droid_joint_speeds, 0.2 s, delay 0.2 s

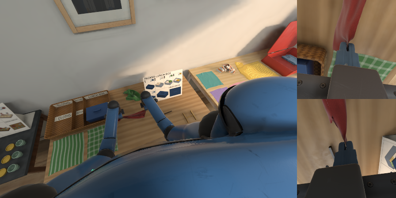R joints -10 8 87 0 -95 -79, 478 -142 892, 0 0 -100, 100 -1 0, 2. L joints -17 10 85 0 -94 -73, 478 92 891, 0 0 -100, -100 1 0, 3. Torso joints 815. Base. Camera 94 -24 1726, 49 -18 -85, -35 -94 0

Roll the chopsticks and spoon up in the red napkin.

[0.00, 0.00, 0.00, 0.00, 0.00, 0.00, 0.99, 0.00, 0.00, 0.00, 0.00, 0.00, 0.00, 0.98, 0.000, 0.000, 0.000, 0.00]
